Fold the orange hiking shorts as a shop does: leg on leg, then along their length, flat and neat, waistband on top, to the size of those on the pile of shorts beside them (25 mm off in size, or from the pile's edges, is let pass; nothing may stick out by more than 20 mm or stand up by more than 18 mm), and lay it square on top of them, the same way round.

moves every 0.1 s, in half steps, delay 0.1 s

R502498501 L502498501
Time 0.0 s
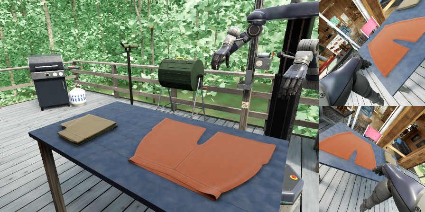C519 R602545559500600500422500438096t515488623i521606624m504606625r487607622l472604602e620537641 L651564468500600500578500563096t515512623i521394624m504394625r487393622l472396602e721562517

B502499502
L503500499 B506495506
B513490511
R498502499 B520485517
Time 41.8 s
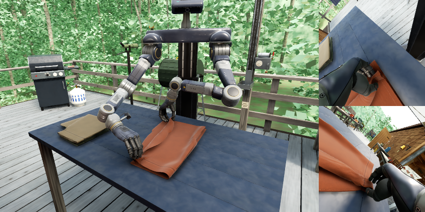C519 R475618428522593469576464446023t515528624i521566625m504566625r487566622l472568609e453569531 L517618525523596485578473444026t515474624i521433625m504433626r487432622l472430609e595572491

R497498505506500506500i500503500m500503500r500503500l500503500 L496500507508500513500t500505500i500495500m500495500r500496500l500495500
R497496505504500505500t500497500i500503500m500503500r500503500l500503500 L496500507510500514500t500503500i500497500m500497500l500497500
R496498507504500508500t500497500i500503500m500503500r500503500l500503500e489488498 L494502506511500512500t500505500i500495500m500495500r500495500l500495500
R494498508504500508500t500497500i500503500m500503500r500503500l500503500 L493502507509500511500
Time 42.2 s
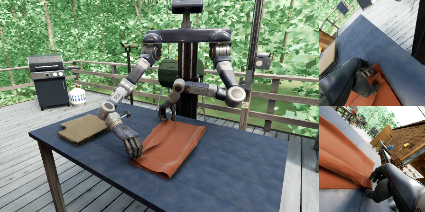C519 R474617429517595472578470445030t515524624i521569625m504569625r487570622l472572609e451568531 L515618527512599492580485442035t515478624i521428626m504428626r487427622l472425609e601575494

R494498508506500506500 L491502511506500509500
R492498509506500506500 L488500511504500508500
R489498512504500508500 L485500512504500508500
R488498514504500508500t500499500m500501500 L486500514504500508500
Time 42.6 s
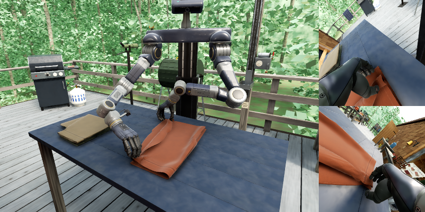C519 R471617431512596476579476444035t515522624i521572625m504572625r487573622l472574609e449567531 L512619529506600497581493442041t515481624i521425626m504425626r487424622l472422610e603577497

R489496512504500505500 L483500518504500508500
R489498512504500505500 L483500515506500506500
R491498513504500505500 L483500515
R492498512504498505500 L482500517
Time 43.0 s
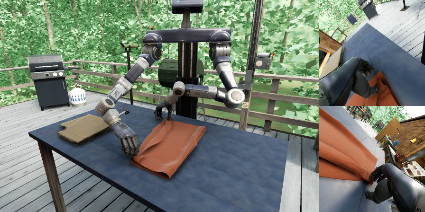C519 R468618434508598479580482443036t515521624i521572625m504573625r487573622l472574609e447566533 L508619532501600500581499442041t515481624i521425626m504425626r487424622l472422610e602579499

R491496511504500505500 L482500517
R491496511502500504500 L482498517
R492496512502500504500 L482498517
R494496513502500504500 L482498517501500503500
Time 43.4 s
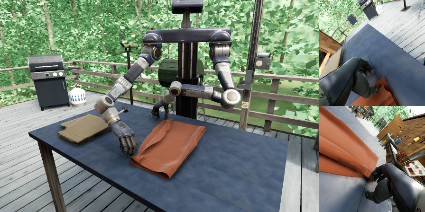C519 R466617436505598481581485443036t515521624i521572625m504573625r487573622l472574609e446566534 L504619535501600500581499442041t515481624i521425626m504425626r487424622l472422610e597579499

R495494511502500504500 L483498515
R496494509 L485498512
R494492508503500502500 L488498511
R496492509503500502500 L489496509
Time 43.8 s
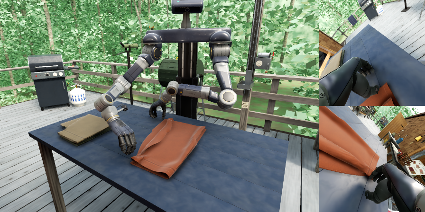C519 R464616438502599483581488443036t515521624i521572625m504573625r487573622l472574609e444566535 L500619538500600501581500441041t515481624i521425626m504425626r487424622l472422610e592580499

R499490509501500503500 L491490511
R501488510501500503500 L492488509
R501484510502500504500 L493484507
R501482510 L494482508
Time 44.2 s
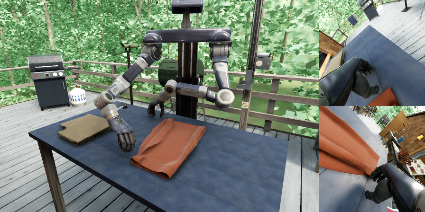C519 R463614440500599485581491443036t515521624i521572625m504573625r487573622l472574609e443565536 L497617540500600501581500442041t515481624i521425626m504425626r487424622l472422610e589579498

R501480510502500501500 L496480507
R502482508502500501500 L497482505
R501488506 L499488504
hold
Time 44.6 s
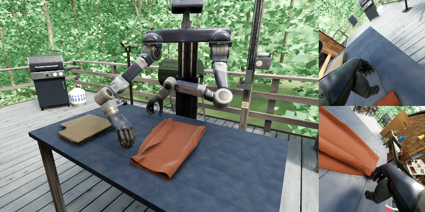C519 R463611441499599486581492442036t515521624i521572625m504573625r487573622l472574609e441564538 L496613541500600501581500442041t515481624i521425626m504425626r487424622l472422610e586578497

hold
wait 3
R504498501
hold
hold
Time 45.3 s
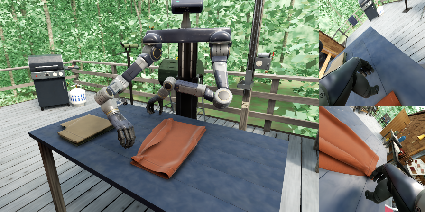C519 R463611441499599486581493442036t515521624i521572625m504573625r487573622l472574609e441564538 L496613541500600501581500442041t515481624i521425626m504425626r487424622l472422610e586578497

hold
R504494501502500501500i500501500r500501500l500501500 L508492496500496500500t500501500i500499500m500499500r500499500e506496492
R509492501503500502500t500499500i500502500m500501500l500502500e494488494 L515482488498492499500t500502500i500498500r500498500l500499500
R511492502503500502500r500501500 L520478485498490499500m500499500
R511490502503500502500t500498500i500502500m500502500r500502500l500502500 L521476483500488500500t500502500i500498500m500498500r500498500l500498500
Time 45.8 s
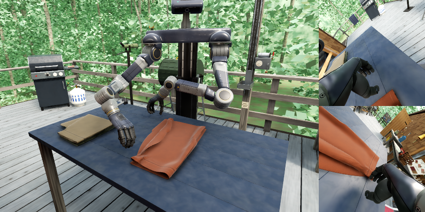C519 R464610441498599487582494442037t515521624i521573625m504573625r487573622l472575609e441563537 L497611540500600500583500444043t515482624i521424626m504424626r487424622l472422610e587577496

R512490503503500502500 L522474481500486500500
R514490504505500503500t501498500i500502500m500502500r500502500l501502500 L523472480500486500500t500502500i500498500m500498500r500498500l500497500
R514490504505500503500i500501500 L526472479500486500500
R515490503505500503500t500497500i500502500m500502500r500502500l500502500 L528474476498484499500t501503500i500497500m500497500r500497500l500497500
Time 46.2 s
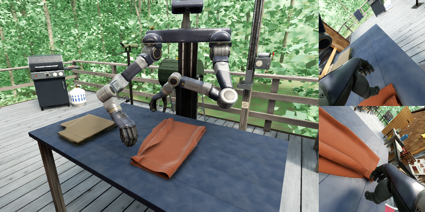C519 R466608442496599490581497442040t515519624i521575626m504575626r487575622l472577609e440562536 L502606535500600501588500453047t514484624i521422626m504422626r487422622l472420610e593577496

R518490502505500503500t500498500 L531478472497482501500
R518488502507500504500t500497500i500502500m500502500r500502500l500502500 L533482469500482500500t500502500
R519490503507500504500 L535486466500478500500
R518492505507500504500t500497500i500502500m500502500r500503500l500503500 L537488462500476500500t500502500i500499500m500499500r500499500l501499500
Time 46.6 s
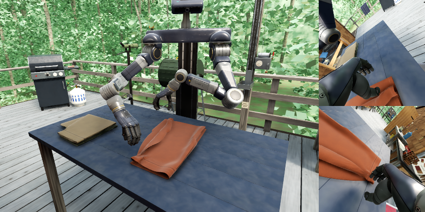C519 R469606442493600494581502442045t515517624i521577626m504577626r487577622l472579609e441560534 L508601529500600500594500465052t515487624i521420626m504419626r487419622l472417610e600578497

R520492506507500504500t500498500i500502500r500502500l500502500 L540488459500474500500
R521494505507500504500t500497500i500503500m500503500r500503500l500503500 L541490457498472499500t500502500i500498500m500498500r500498500l500498500
R521496505507500504500t500498500 L543490454498472499500
R521496505508500506500t500498500i500502500m500502500r500502500l500502500 L545492451500470500500t500502500i500498500m500498500e549496521
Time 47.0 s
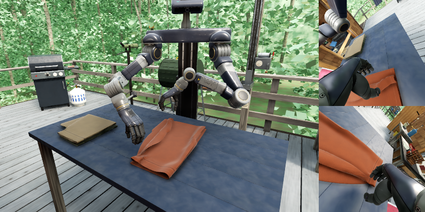C519 R473605443490599499581508442050t515514624i521579626m504579626r487580622l472582609e441558531 L517598520500600500599500485055t515488624i521419626m504418626r487418622l473416610e611580503

R525498505507500507500 L543492450500470500500t500501500e548496522
R527502503507502507500t500498500i500502500m500502500r500502500l500502500 L545492448498470499500t500502500i500498500r500498500l500499500
R528502505508502506500 L545494448499470497500t500501500i500499500m500499500
R529502507508500506500t500498500i500502500m500502500r500502500l500502500 L545494448500468500500t500502500i500498500m500498500l501498500
